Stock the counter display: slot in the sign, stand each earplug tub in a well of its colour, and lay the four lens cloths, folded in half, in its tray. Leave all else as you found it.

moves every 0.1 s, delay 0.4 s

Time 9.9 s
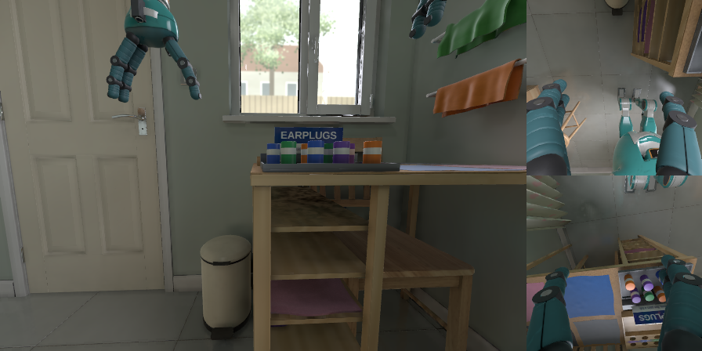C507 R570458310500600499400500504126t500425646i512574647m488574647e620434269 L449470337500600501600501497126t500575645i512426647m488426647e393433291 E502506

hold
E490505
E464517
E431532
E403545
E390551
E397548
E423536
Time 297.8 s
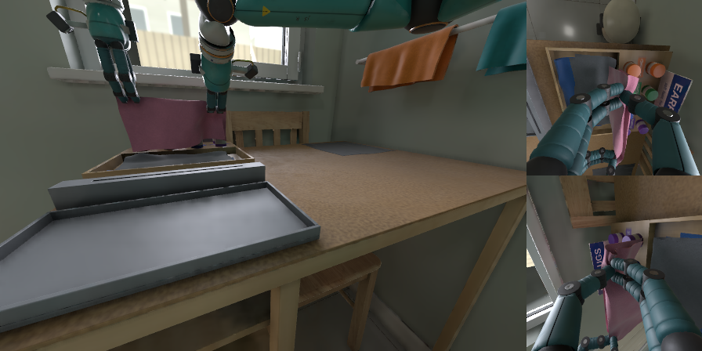C519 R474493374473557578519582446000t500492644i512503646m488502646e564457330 L432488359495599514467485593000t500516644i512505644m488505644e408443282 E481519

R499501503503500501500
R500500501
hold
hold
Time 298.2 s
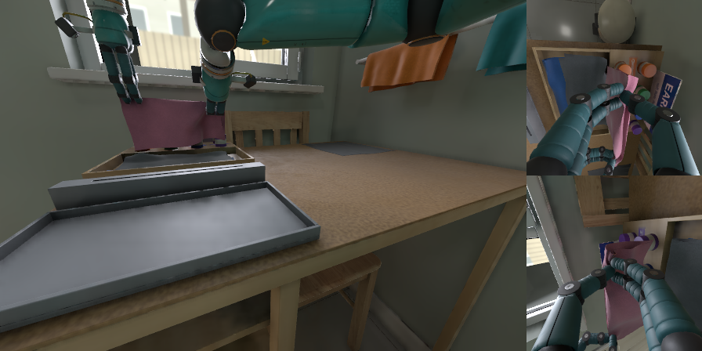C519 R472493379470544585514590458000t500492644i512503646m488502646e563461330 L430488365494599516467483593000t500516644i512505644m488505644e412444284 E481519

hold
hold
hold
R500502500 L500501499
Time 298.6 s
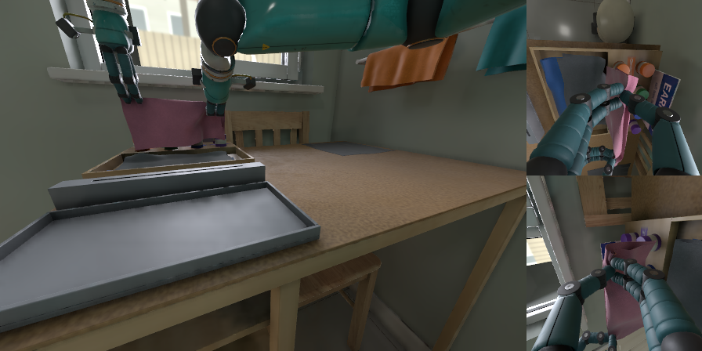C519 R472493379469542585514591460000t500492644i512503646m488502646e563462330 L430488365494598516467483593000t500516644i512505644m488505644e412444284 E481519

R500504499 L501503497
R500507498 L501505496499500500500
R500508497 L501506495
R500508497 L502507493499500499500
R500508496 L502507492498499499500
R501507496e500500500 L502507491
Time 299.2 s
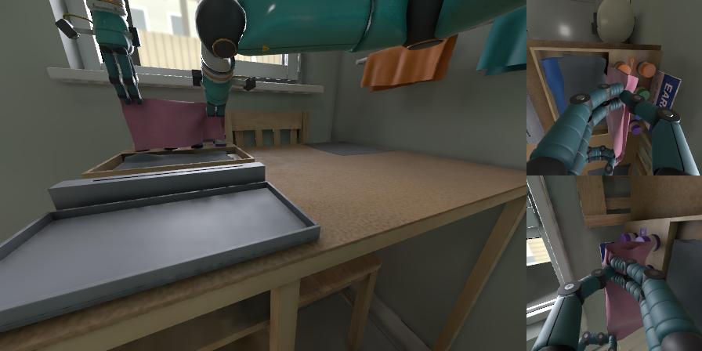C519 R472494379470542585514591460000t500492644i512503646m488502646e563462330 L430489364494598516467483593000t500516644i512505644m488505644e411444284 E481519

R501506496 L502508491499500500500
R501505496 L502507491499500499500
R501507496 L503507491498500499500
R501506496 L503507492
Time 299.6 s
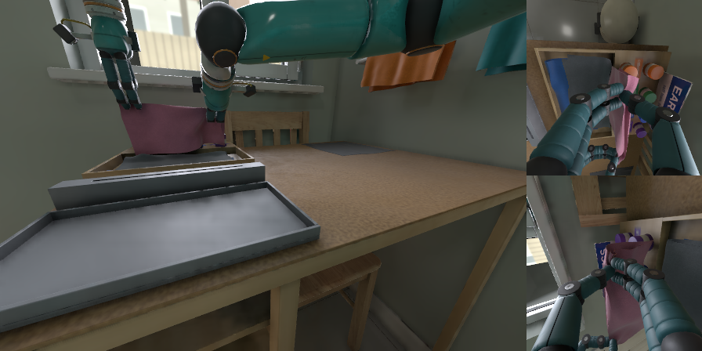C519 R472498378470542585514591460000t500492644i512503646m488502646e563465330 L430491362495599514467485593000t500516644i512505644m488505644e409445283 E481519

R502506495 L502507492499500500500
R502506494498500499500 L502508491499500499500
R502506495496500498500 L503508491499500499500
R502505495495500498500 L503508492499500500500
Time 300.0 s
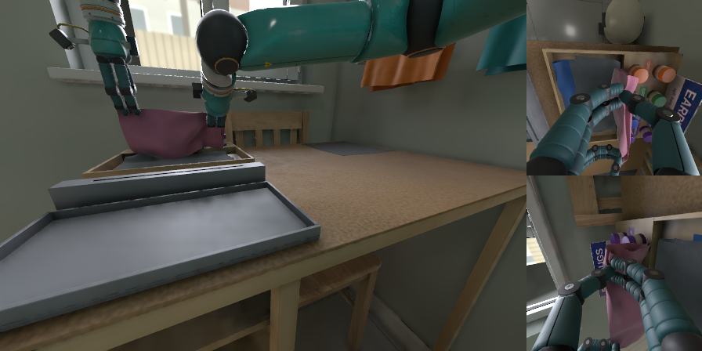C519 R472500376469542585514591460000t500492644i512503646m488502646e563465330 L432495358496599512467487593000t500516644i512505644m488505644e405446281 E481519

R503505494496500499500 L503508492499500500500
R503506493496500499500 L503508492499500499500
R502506494495500498500 L503508492498500499500
R502505494495500498500 L502508493
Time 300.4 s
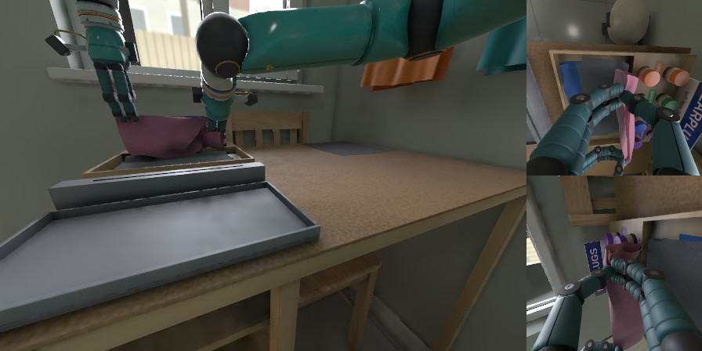C519 R473503374470545584515589457000t500493644i512503646m488502646e564466330 L433498354496599511467488594000t500516644i512505644m488505644e402448279 E481519

R502505495496500498500 L502507493
R502504495497500499500 L502506494
R502503496497500499500 L502505495499500500500
R501503498 L502504496
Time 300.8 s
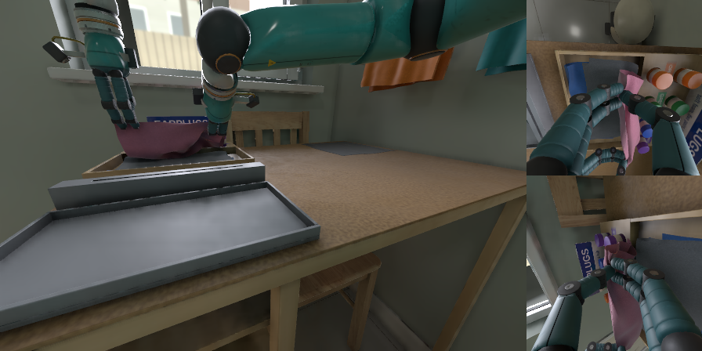C519 R474506371471552581517586451000t500493644i512503646m488502646e564466330 L434502350497600509467490594000t500516644i512505644m488505644e400449278 E481519

R501502498499500499500 L501503498
L500502499
R500500500
hold
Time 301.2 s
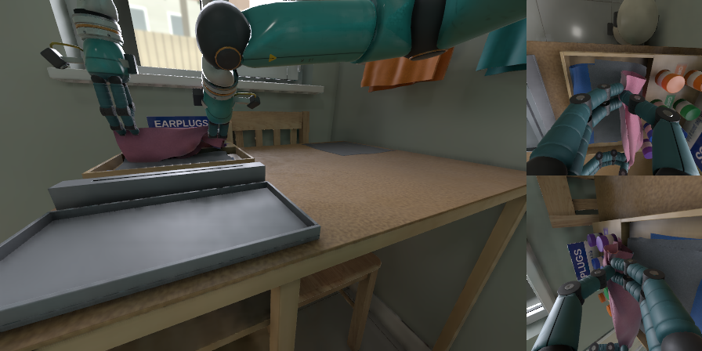C519 R475508368472556578519583447000t500492644i512503646m488502646e565466330 L435504348497600508467491594000t500516644i512505644m488505644e398450277 E481519

hold
R500498499 L500498501
R501496499501500501500 L499496501
R501494499 L499495502501500500500
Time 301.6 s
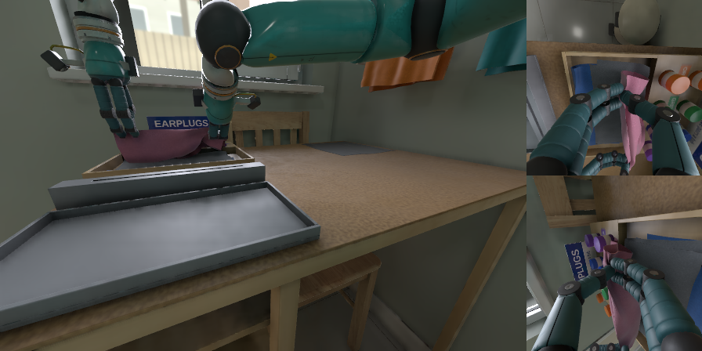C519 R475508368472557577520582446000t500492644i512503646m488502646e564466330 L435505347497600508467491594000t500516644i512505644m488505644e398451277 E481519

R501493498502500501500 L499494503
R501491497503501501500e500494500 L498492504501500500500
R501490497503501501500 L498491504501500501500
R501489497503500501500 L498491504502500501500
R501489497503500501500 L498493505
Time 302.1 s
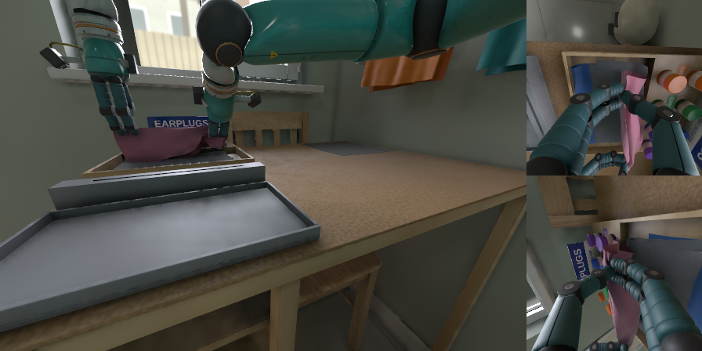C519 R475507367472556578519583447000t500492644i512503646m488502646e565465330 L435504347497600508467491594000t500516644i512505644m488505644e398450277 E481519

R500491499502500501500 L497493507502500500500
R499493501 L497495508502500501500
R499495503501500500500 L496497509
R499496503 L496498509501500501500
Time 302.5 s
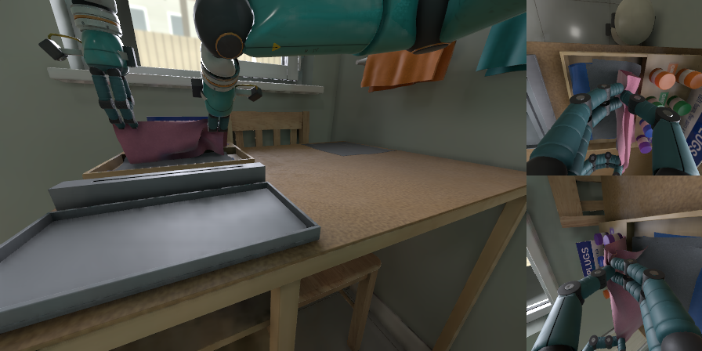C519 R476503366471552580517585450000t500493644i512503646m488502646e565464330 L434501349496599510467489594000t500516644i512505644m488505644e399449278 E481519

R499496503 L497498508
R499496503 L497498506502500500500
R499498502 L498499504
R499498501 L498500503
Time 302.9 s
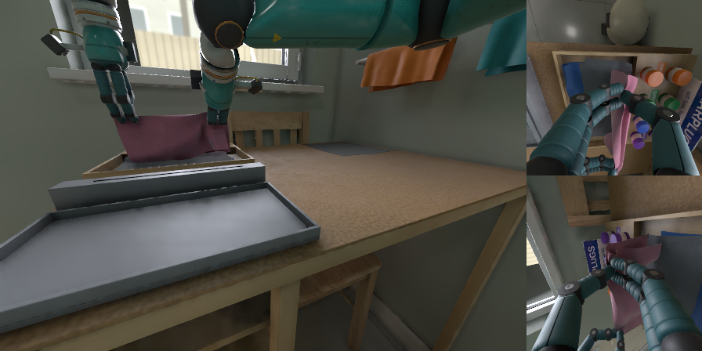C519 R476499367471550581517586452000t500493644i512503646m488502646e565462330 L433498353495599513467487593000t500516644i512505644m488505644e401448279 E481519

L499500502
L500500501
hold
hold
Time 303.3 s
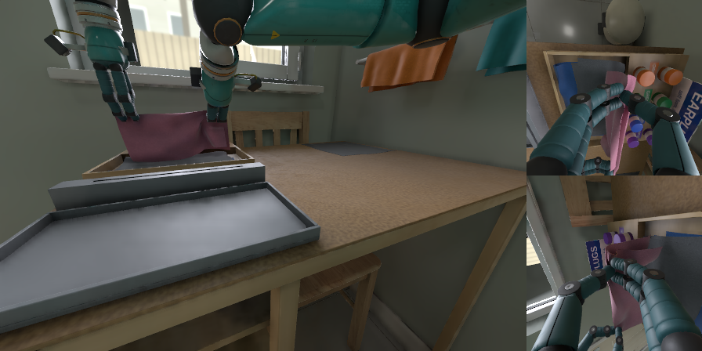C519 R470500365470550581518586453000t500493644i512503646m488502646e561464328 L427499351495599514465485593000t500516644i512505644m488505644e398450275 E481519

hold
hold
hold
hold
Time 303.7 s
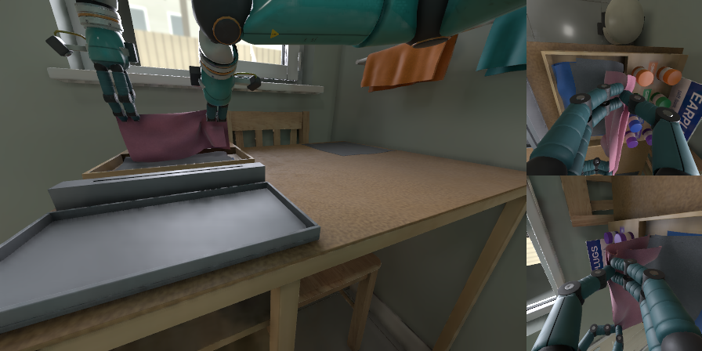C519 R475497368471550582517587453000t500493644i512503646m488502646e565462330 L431498356495599515467485593000t500516644i512505644m488505644e402448279 E481519

hold
hold
R501496501497500499500 L502495499
R502492502494500498500 L504490498
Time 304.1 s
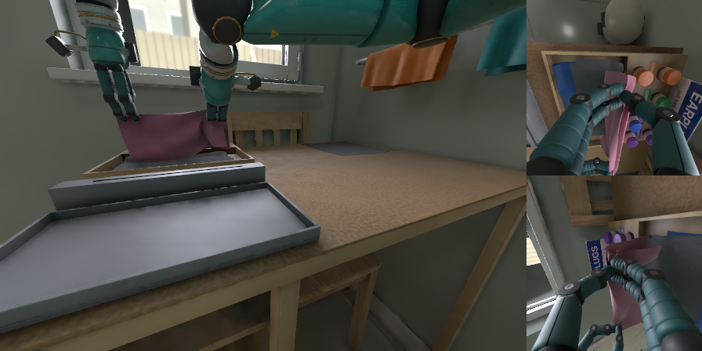C519 R475497368471550582517587453000t500493644i512503646m488502646e565462330 L431498356495599515467485593000t500516644i512505644m488505644e402448279 E481519

R503487503492500497500 L505486497499500500500
R505484504489500496500 L507483496
R508482504487500495500e503479498 L511482496
R512484503486500494500e505480497 L515483496499500500500e508488501
R518487502489500496500e512487497 L520488497
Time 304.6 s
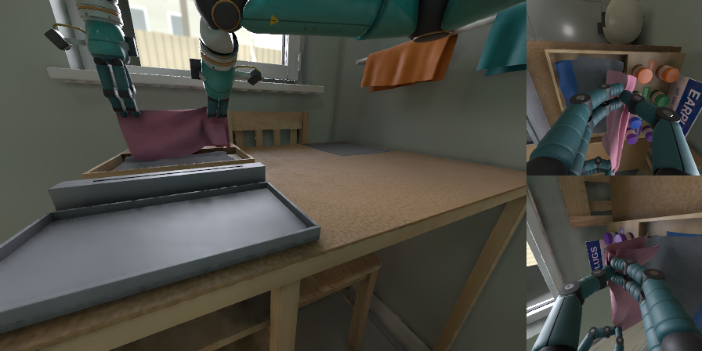C519 R470497365471555578519583448000t500493644i512503646m488502646e561462328 L427496352495599515465485592000t500516644i512505644m488505644e399449275 E481519

R524491502493500498500e520492496 L525491499501500500500
R528500500494500498500e523497495 L528499499501500500500
R528500500495500498500e525495494 L528499501
R528500500495500498500e522497494 L528500501501500501500
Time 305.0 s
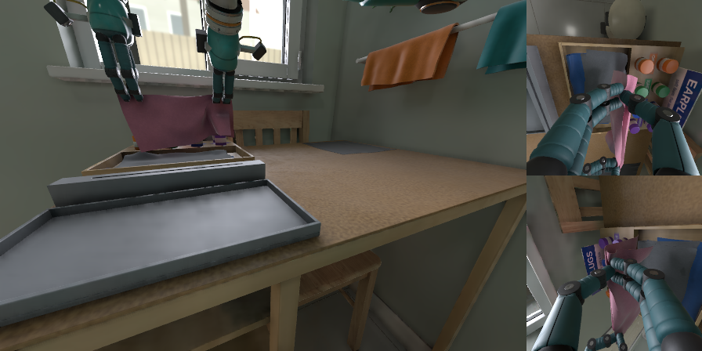C519 R480487370477571566523570433000t500492644i512503646m488502646e567451329 L438486354495599513467486593000t500516644i512505644m488505644e405442280 E481519

R528499500495500498500e522496493 L528499500502500501500
R529500501494500498500e523497492 L528500500
R529500501494500498500 L528500500501501500500
R528500500495500498500 L528500500501501500500
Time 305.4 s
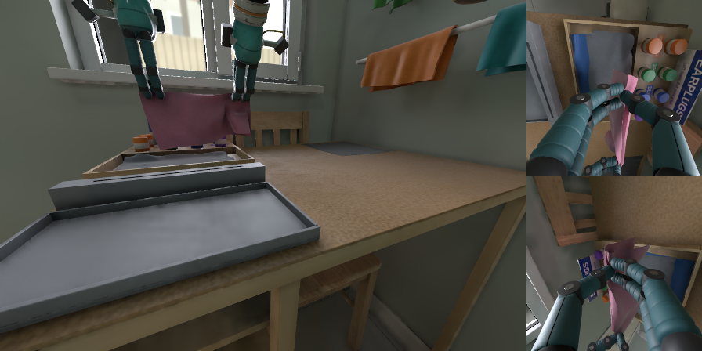C519 R485489366477577560526564428000t500492644i512503646m488502646e572451325 L444488350495599514465485593000t500516644i512505644m488505644e407442278 E481519

R528499500495501497500 L528499501502500500500
R529500500495501497500 L528500500
R528500501495500498500 L528500500501500500500
R528500501495500498500 L528500500501501501500
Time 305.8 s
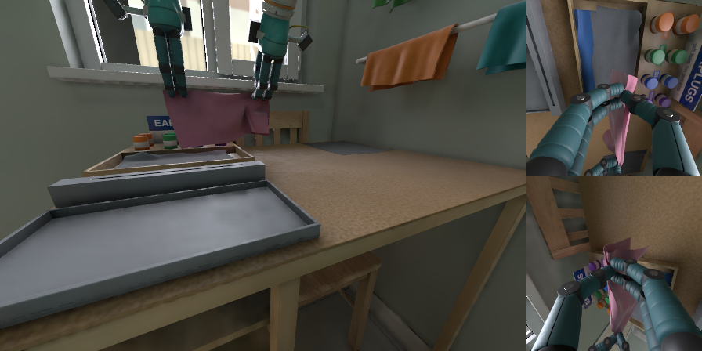C519 R505486369481582553527557422000t500492644i512503646m488502646e587448323 L462485353494598517468482593000t500516644i512505644m488505644e417439285 E481519

R529500501494500498500 L528500500
R528500500494500498500 L528500500502500500500
R528500500495501498500 L528500501502500500500
R528499500495501498500 L528499501
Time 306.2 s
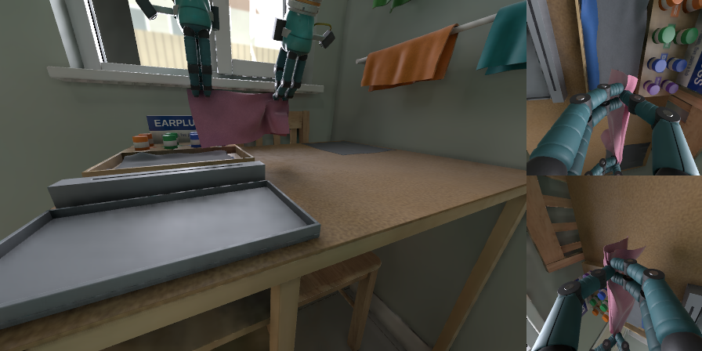C519 R517487369484587547528550418000t500492644i512503646m488502646e595447319 L475485353494598519468480593000t500516644i512505644m488505644e425439288 E481519

R529500501495500498500e515495488 L528500500501500500500
R529501501495500498500 L528500500502500500500
R528500500495500498500 L528500500502500501500
R528500500495500498500 L528500500
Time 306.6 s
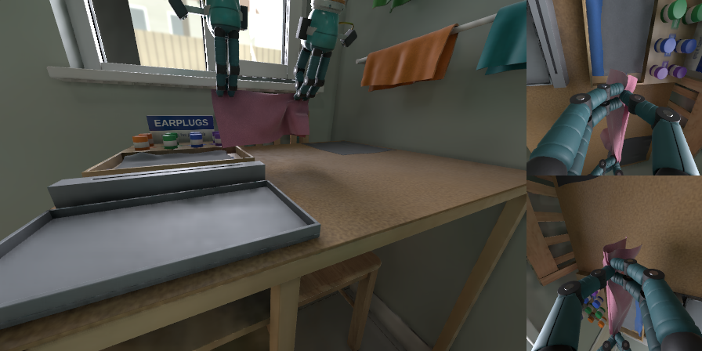C519 R530487368486591539529542414000t500492644i512503646m488502646e603446314 L487485353493598521469478592000t500516644i512505644m488505644e435438290 E481519

R528500500495500498500 L528500500501501500500
R528502500494501497500 L528502500502501500500
R527505499494501497500 L527504500
R523510498495501498500 L523509498
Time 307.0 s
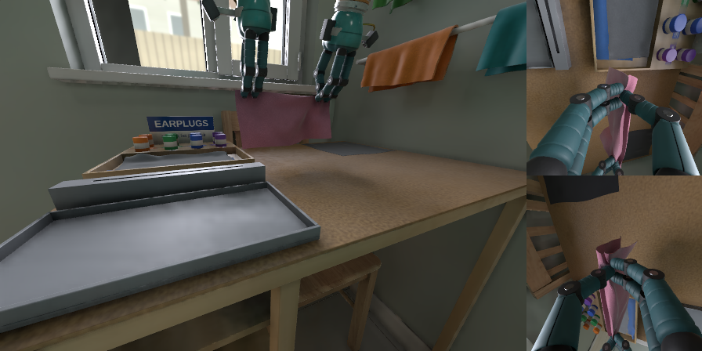C519 R543487368489594532530534411000t500492644i512503646m488502646e609445309 L500486353492597522469476592000t500516644i512505644m488505644e446439291 E481519

R520514497496501499500 L519514497500501500500
R515515497497501499500 L515516497
R510513497 L511514497499501500500
R507511497499500499500 L507510498
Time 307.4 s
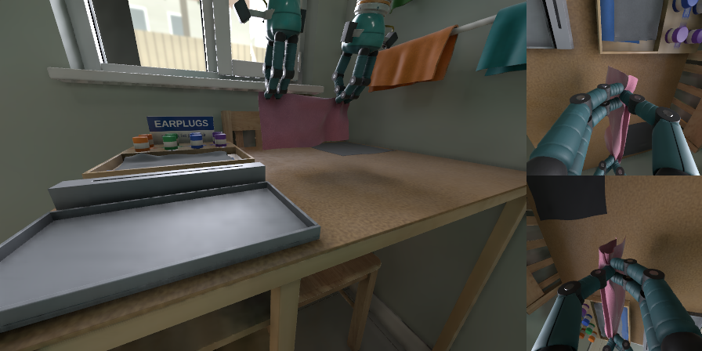C519 R555489367492597524530525408000t500492644i512503646m488502646e613445305 L512487352492597524470475592000t500516644i512505644m488505644e458439290 E481519

R505508498499500499500 L505508498
R503504499
hold
hold
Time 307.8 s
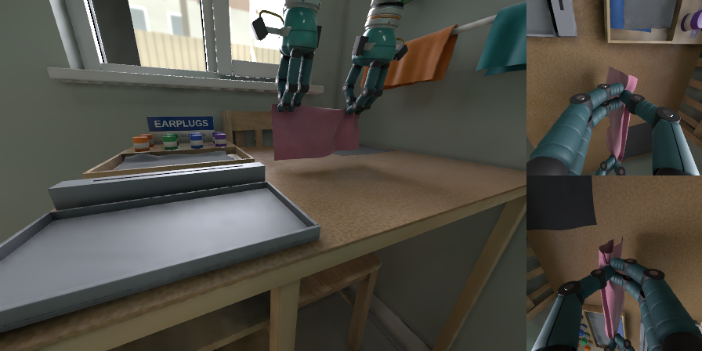C519 R561495365493598521529522407000t500492644i512503646m488502646e616446301 L518494351492597523471476593000t500516644i512505644m488505644e464443290 E481519

L500500500
hold
hold
R500501499 L500501499
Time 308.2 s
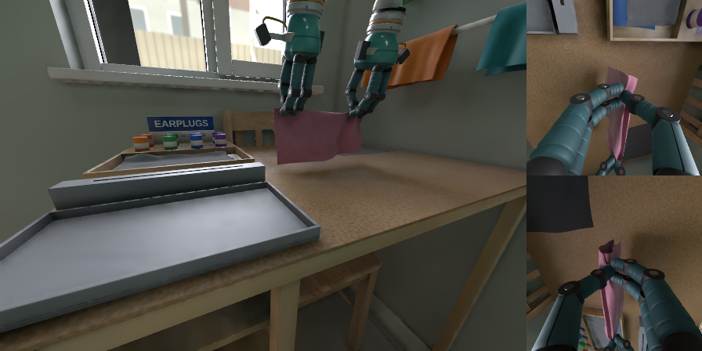C519 R562496365494598520529521407000t500492644i512503646m488502646e617446301 L519495350492597523471476593000t500516644i512505644m488505644e464444290 E481519

R501503497499500500500 L501502497499500499500
R502504494 L502504494
R502506492499500500500 L502506492499500500500
R502507491 L502508490498500500500
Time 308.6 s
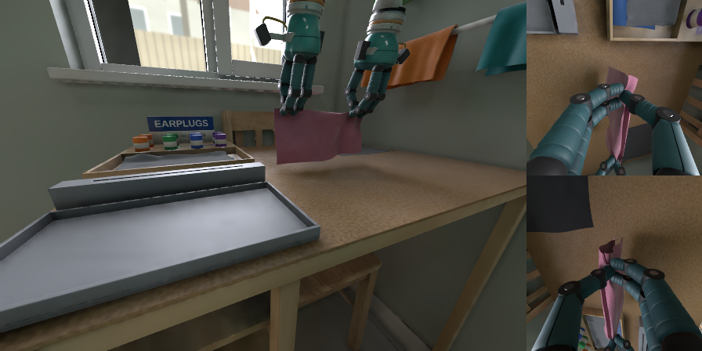C519 R562496365494598520529521407000t500492644i512503646m488502646e617446301 L519495350492597523471476593000t500516644i512505644m488505644e464444290 E481519

R503508489499501499500 L503509489498500499500
R504509488498500499500 L504509488498500499500
R504510488 L503509488498500500500
R503509488498500500500 L503509487498500500500
